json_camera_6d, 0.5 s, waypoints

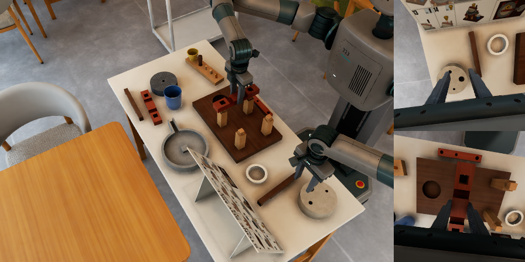R 169 -143 1451, 4 59 81, 50 69 -53, 40. L 373 179 1193, 3 59 81, -51 -68 52, 51. Base. Camera 1258, -4 -59 -81
{"right": {"position": [0.169, -0.143, 1.451], "rotation": [0.864, -0.424, 0.272, 0.503, 0.685, -0.527], "gripper": 0.040}, "left": {"position": [0.373, 0.179, 1.193], "rotation": [-0.857, 0.432, -0.280, -0.513, -0.682, 0.521], "gripper": 0.051}, "base": [0.000, 0.000, 0.000]}

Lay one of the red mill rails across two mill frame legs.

{"right": {"position": [0.170, -0.135, 1.463], "rotation": [0.864, -0.424, 0.273, 0.503, 0.685, -0.527], "gripper": 0.030}, "left": {"position": [0.373, 0.179, 1.193], "rotation": [-0.857, 0.432, -0.280, -0.513, -0.682, 0.521], "gripper": 0.051}, "base": [0.000, 0.000, 0.000]}
